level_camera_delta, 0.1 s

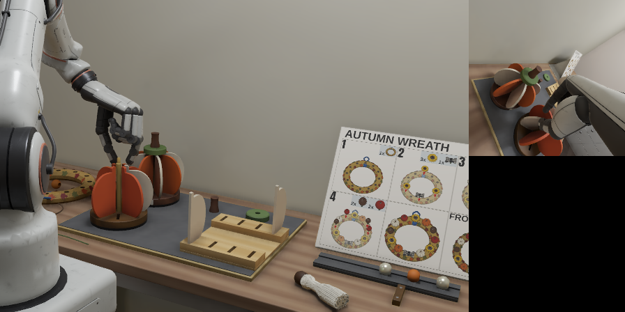R -260 409 1374, 7 97 -21, 100 -6 4, 4, tips 21 47 176, 22 85 178, 10 60 99, -14 58 90, -30 56 79. Base. Camera 1365, 1 27 96, 100 -5 0

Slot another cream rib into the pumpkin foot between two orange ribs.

R532477496500506501499t500500500i500500499m500500504r500500502l500500501 B500500500
